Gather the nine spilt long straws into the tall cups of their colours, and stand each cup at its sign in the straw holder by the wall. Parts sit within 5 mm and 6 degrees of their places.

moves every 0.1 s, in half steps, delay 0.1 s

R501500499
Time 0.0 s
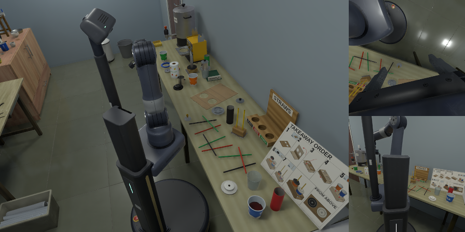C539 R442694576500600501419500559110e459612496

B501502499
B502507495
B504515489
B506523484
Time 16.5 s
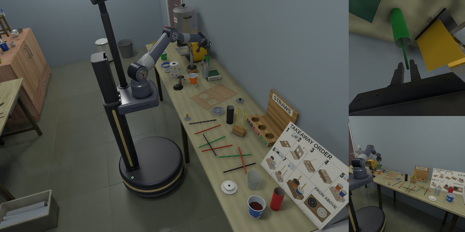C539 R549737772530572562410499544017e476663681

R492464421496508507500
R494486402493512513500
R500504391491514514500
R500510385489514514500
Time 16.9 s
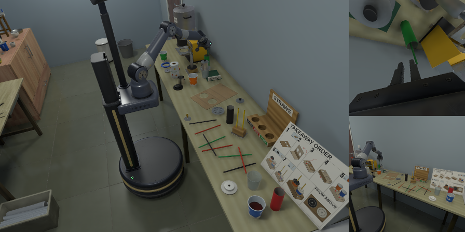C539 R549733752529577556415494552017e474649671

R499512387489514514507
R497514388490514513500
R497516388490516513500
R499518387490516513500
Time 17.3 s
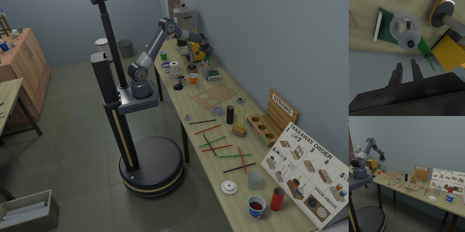C539 R549737727527584547422491562024e474642661

R497520388490516513500
R497522388490516513500
R496524390490514513500
R496526390490514513500
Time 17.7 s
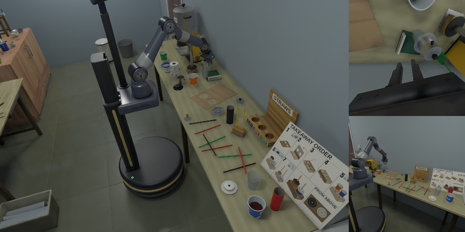C539 R549742703524590538431488571024e475638652

R496526392490516513500
R496528390490516513500
R494528391491516511500
R494528391491516511500
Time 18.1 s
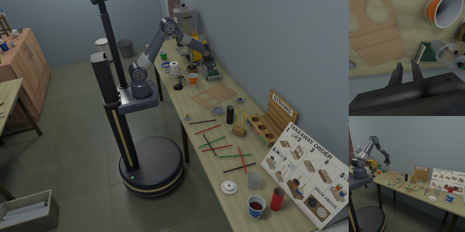C539 R548749679519594529441487580024e477638643

R494526394489514511500
R493528392489514511500
R494530391491516511500
R494528394491516511500
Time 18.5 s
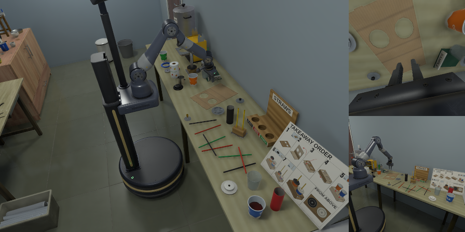C539 R547755655514597520452489587024e481639634

R493528392490516513500
R491528394491514511500
R491528394491514511500
R493528392490516510500
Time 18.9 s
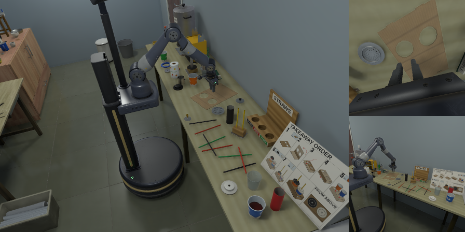C539 R546762631506599512463491592024e485642624

R494528397490516510500
R491528397491514511500
R491528394491514511500
R491528394490516510500
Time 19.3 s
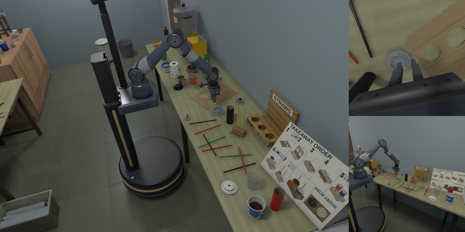C539 R545769607499600506475494597024e489648613

R491526399490516510500
R491524405490514510500
R491520419493510507500
R494516439494508506500
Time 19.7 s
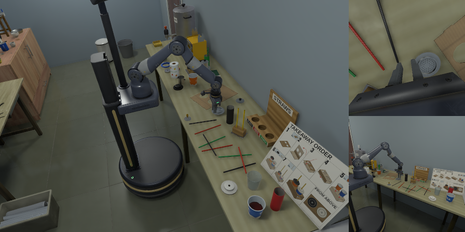C539 R543774587493600500485499599024e492655603

R495510460496506504500
R497504483
hold
hold
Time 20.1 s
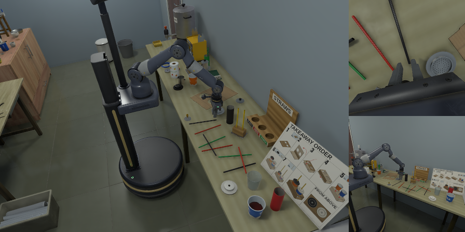C539 R543776581491600498488501599024e492658600

hold
hold
R499498501
R499498504
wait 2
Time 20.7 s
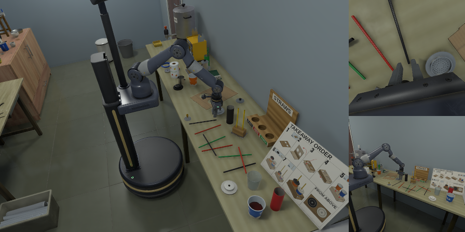C539 R543776582491600498488501599024e492657600

R499498501
hold
R499502501
R497522500
R496540499
R496544499
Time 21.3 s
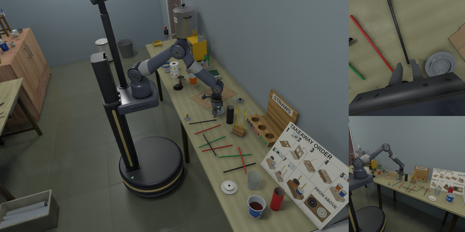C539 R543779582490600498488501599024e494660600

R497536500500500500487
R497526500
R499516501
hold
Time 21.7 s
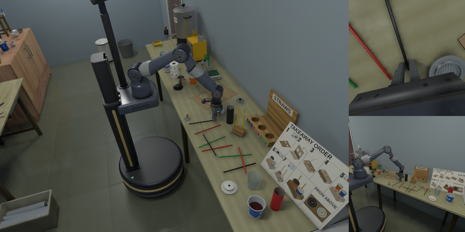C539 R543787582490600498488501599011e496665599

R497500500
hold
hold
R499498501500500500497
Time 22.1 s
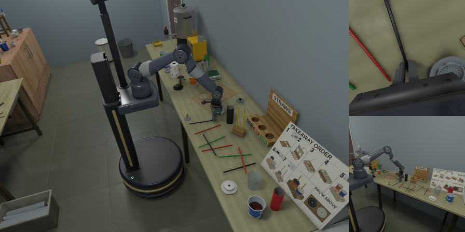C539 R542787582490600498488501599011e496665599

hold
R500494500
R500478500
R500458500499502499500
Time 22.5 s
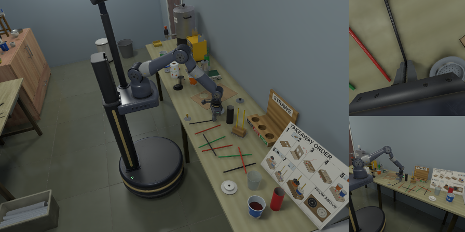C539 R543786582490599498488501599006e495664599

R506440497494506491500
R514428495487510484500
R520426495483514477500
R523432495482516476500
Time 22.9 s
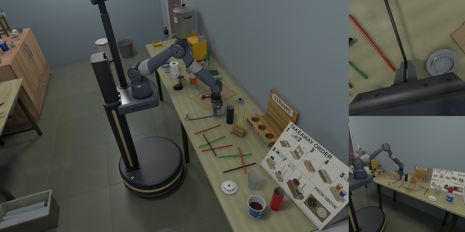C539 R545773581499600492494508600006e489652603

R526436492482518476500
R528436492481518474500
R528438492482518476500
R530436490481518474500
